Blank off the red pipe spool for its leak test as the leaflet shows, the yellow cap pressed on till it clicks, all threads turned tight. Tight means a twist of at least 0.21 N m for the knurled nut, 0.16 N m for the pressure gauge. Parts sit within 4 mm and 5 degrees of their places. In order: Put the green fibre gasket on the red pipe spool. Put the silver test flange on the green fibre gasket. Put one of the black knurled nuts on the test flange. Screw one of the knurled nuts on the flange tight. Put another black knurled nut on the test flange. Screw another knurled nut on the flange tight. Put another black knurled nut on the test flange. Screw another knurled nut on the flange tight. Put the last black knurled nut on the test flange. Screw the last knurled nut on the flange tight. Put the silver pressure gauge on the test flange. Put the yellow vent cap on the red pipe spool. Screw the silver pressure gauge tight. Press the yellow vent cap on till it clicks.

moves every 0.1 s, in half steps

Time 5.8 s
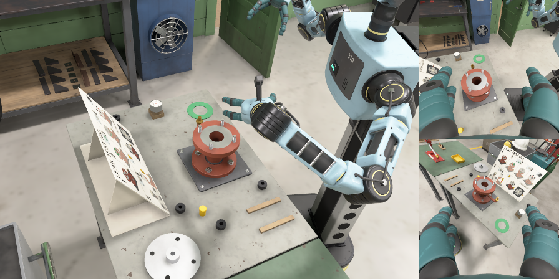C545 R564667579457557429410478537112t519434631i519566631m481566631r481434631e625700636 L540666461492550586599495512112t519566631i519434631m481434631r481566631e609678403

R503500501 L503498501
B503499503
B512496511
L500500500 B524493522
B536490533
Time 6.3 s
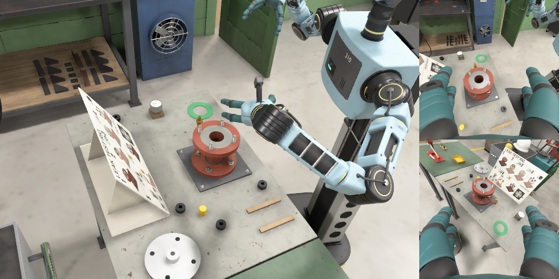C545 R560666577459556428409477534112t519434631i519566631m481566631r481434631e617700636 L539666458489550586599495515112t519566631i519434631m481434631r481566631e608678403

B545487541
R490502499 B552485548
B556484552
B558484553
B556485551
